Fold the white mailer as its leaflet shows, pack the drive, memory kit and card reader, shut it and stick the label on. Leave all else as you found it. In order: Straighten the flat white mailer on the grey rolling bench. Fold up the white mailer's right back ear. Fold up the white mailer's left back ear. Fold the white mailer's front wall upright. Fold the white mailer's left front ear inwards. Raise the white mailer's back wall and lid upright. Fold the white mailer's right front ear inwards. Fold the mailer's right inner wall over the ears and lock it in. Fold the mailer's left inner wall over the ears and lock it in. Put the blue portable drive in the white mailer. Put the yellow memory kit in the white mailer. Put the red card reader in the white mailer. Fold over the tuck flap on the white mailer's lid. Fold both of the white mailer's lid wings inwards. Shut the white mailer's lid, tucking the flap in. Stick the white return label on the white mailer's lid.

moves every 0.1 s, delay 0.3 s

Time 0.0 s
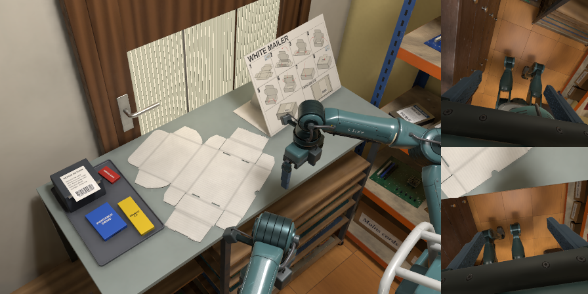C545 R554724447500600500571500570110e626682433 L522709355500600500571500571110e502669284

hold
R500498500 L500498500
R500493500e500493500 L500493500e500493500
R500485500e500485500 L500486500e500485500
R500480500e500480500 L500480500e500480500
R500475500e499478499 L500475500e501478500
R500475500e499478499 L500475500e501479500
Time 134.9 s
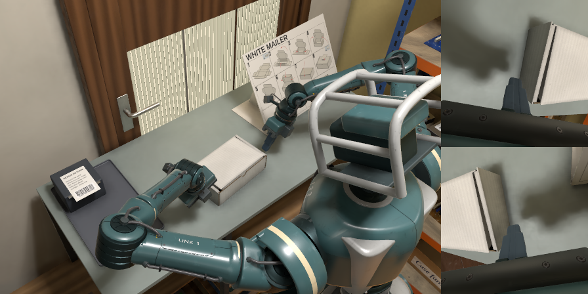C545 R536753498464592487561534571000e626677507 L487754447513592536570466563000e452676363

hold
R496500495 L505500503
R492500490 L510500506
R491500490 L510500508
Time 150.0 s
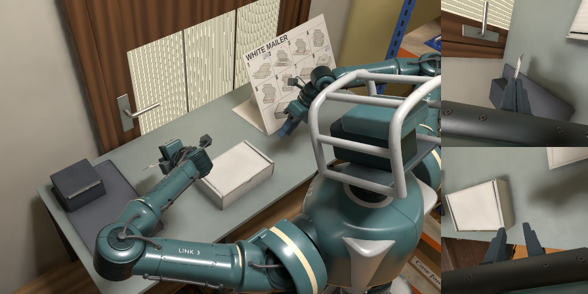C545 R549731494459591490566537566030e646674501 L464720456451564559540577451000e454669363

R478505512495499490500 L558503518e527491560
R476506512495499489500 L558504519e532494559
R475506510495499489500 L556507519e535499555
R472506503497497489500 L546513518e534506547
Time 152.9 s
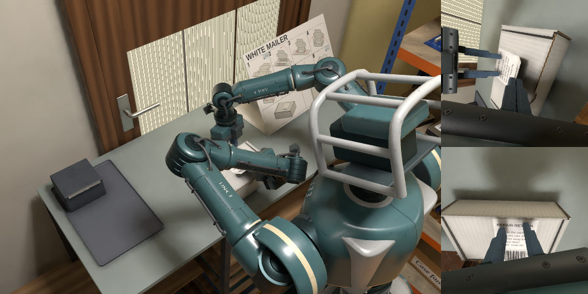C545 R508745484513598484558506581030e574674493 L520741468451564559541577451000e481674418

hold
L501499499500500500536
L502497498
L506496493
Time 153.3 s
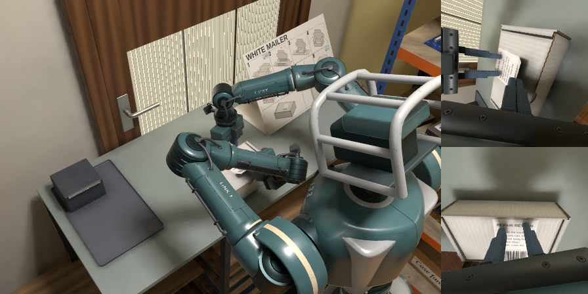C545 R508745484513598484558506581030e574674493 L520741468451564559541577451000e481674418

L507496486
L493497477499500499500
R500505500 L472498475498500498500
R501497499500500500500 L459498477495500496500e461489457
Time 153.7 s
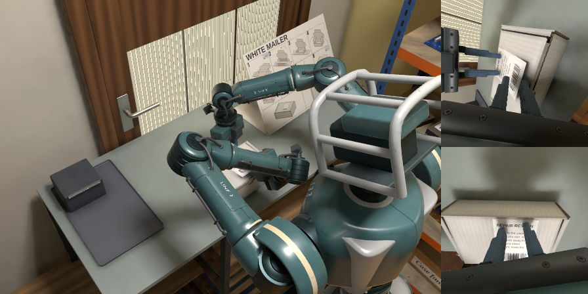C545 R508745484513598484558505581030e574674493 L522740465451564559541577451028e482674419

R504490496501500501500 L454497480492500494500e458488444
R512491487503503503500 L453495482491500492500e460491435
R518500478505505503500 L453492483491500492500
R514510483 L455487485490500492500
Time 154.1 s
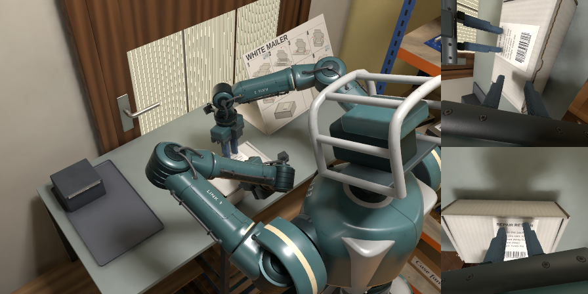C545 R509744483513598485558505581030e575672494 L507739454455571554545571446036e467670401

R506514494501501500500 L455482485490500492500
R501511499500501500500 L456479486491500493500
R501504500 L459480486491500494500
R502495499501503501500 L467484489493500495500
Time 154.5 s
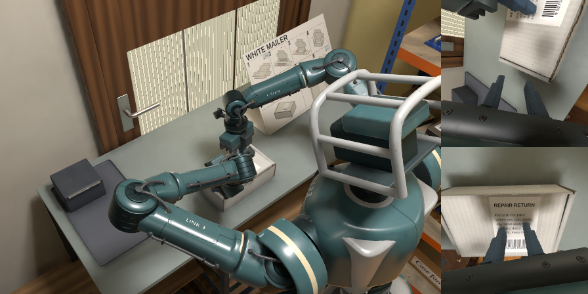C545 R514746477509599489561503579030e579669495 L486734447465583543554555436036e455668371

R505488495503506501500 L476488493495500496500
R512490485504507503500 L487493496497500498500e501498491
R519500477504506503500e512481498
R515510484503504502500 L500500500
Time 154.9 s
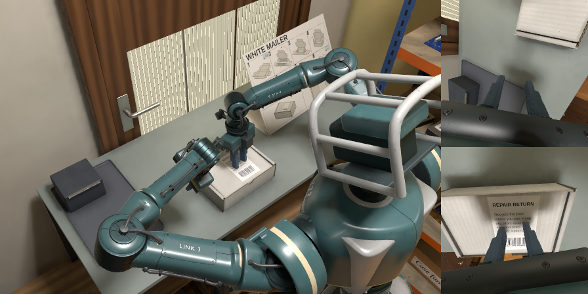C545 R515744476507599492565502576030e581666495 L472726442473590534558543431036e454669356

R505516494
R500513498 L500501500
hold
hold
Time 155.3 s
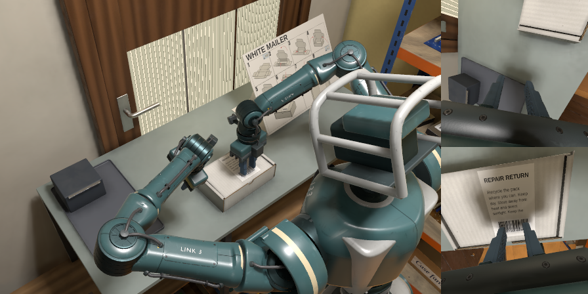C545 R521747469503600496570501572030e584662495 L471726441473591533558542431036e454668355

hold
hold
hold
L499500501
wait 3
R500493500
R503481501499500501500
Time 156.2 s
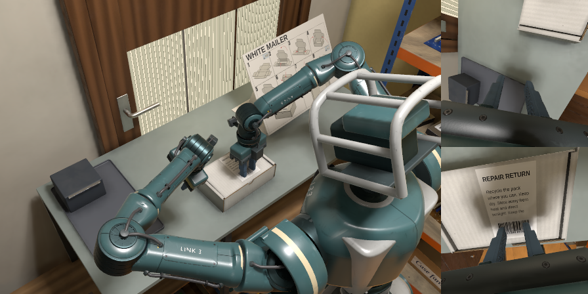C545 R521747469503600497570500572030e583662495 L471726441473591533558543431036e454668355

R514472507500501507500
R526471512501503512500
R533470516501505515500e567484509
R534470516501505515500e571489505
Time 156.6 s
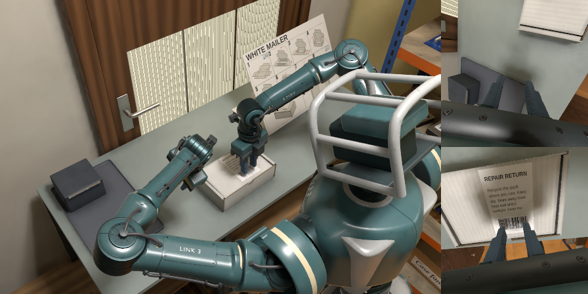C545 R523740470499600496570503571030e590659496 L470726441473591533558542431036e454668355

R528475512501504513500 L499500500
R520482508501502509500
R510491505500501504500
hold
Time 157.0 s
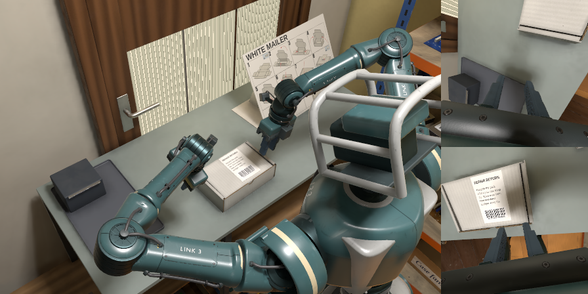C545 R537727477476597499573518566030e619654499 L471726442473591533558543431036e454668355

hold
hold
hold
hold
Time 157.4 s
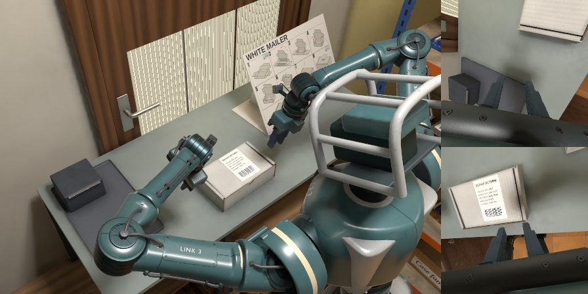C545 R540725478473596499572521566030e625655499 L470726442473591533558542431036e454668355

hold
hold
hold
hold
